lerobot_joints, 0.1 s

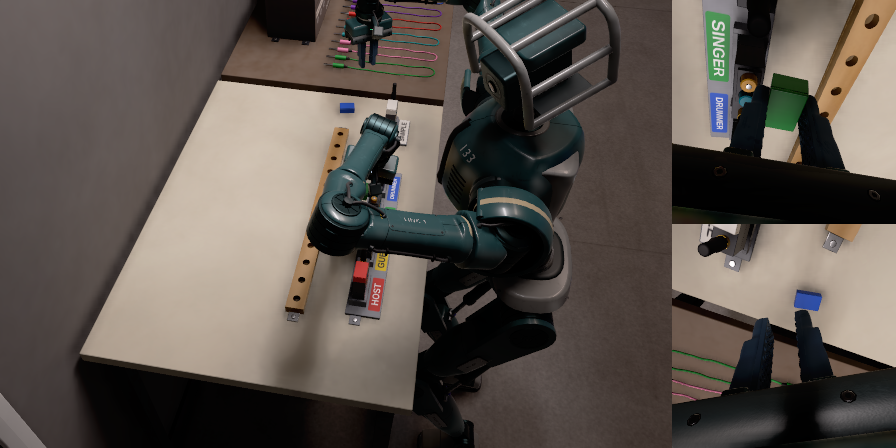R joints 142 77 -126 107 -76 101 82, 379 -409 1053, -1 0 -100, 82 58 -1, 19. L joints 111 23 -98 125 -85 70 12, 325 -4 990, 14 -19 -97, 99 0 15, 25. Torso joints 367. Base. Camera 217 989 1995, 11 -65 -75, -98 -18 1
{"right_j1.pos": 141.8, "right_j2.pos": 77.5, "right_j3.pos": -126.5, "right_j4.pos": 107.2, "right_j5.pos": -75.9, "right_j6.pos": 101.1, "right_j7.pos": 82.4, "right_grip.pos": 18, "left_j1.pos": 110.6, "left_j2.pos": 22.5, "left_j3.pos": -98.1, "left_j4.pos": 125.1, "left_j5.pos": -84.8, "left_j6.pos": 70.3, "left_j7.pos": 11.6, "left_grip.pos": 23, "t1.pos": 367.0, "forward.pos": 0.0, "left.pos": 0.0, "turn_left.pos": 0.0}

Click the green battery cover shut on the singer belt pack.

{"right_j1.pos": 141.8, "right_j2.pos": 77.4, "right_j3.pos": -126.5, "right_j4.pos": 107.2, "right_j5.pos": -75.9, "right_j6.pos": 101.1, "right_j7.pos": 82.4, "right_grip.pos": 18, "left_j1.pos": 110.6, "left_j2.pos": 19.4, "left_j3.pos": -97.9, "left_j4.pos": 127.7, "left_j5.pos": -86.3, "left_j6.pos": 69.8, "left_j7.pos": 17.5, "left_grip.pos": 0, "t1.pos": 367.0, "forward.pos": 0.0, "left.pos": 0.0, "turn_left.pos": 0.0}
